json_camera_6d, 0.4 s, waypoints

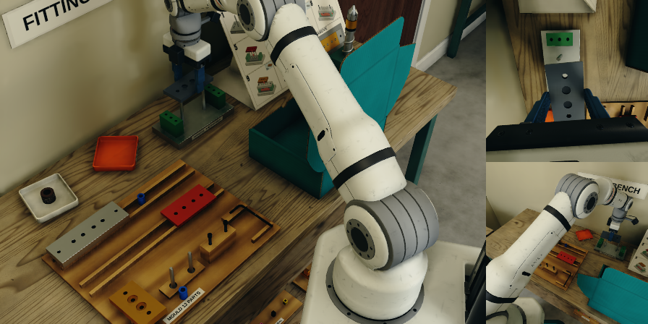R -130 -193 1498, -1 71 70, 77 45 -44, 58. Base. Camera 1913, 0 -71 -70
{"arm": {"position": [-0.130, -0.193, 1.498], "rotation": [0.632, -0.538, 0.558, 0.775, 0.449, -0.445], "gripper": 0.058}, "base": [0.000, 0.000, 0.000]}

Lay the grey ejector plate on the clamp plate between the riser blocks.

{"arm": {"position": [-0.125, -0.198, 1.527], "rotation": [0.684, -0.510, 0.522, 0.729, 0.487, -0.481], "gripper": 0.048}, "base": [0.000, 0.000, 0.000]}
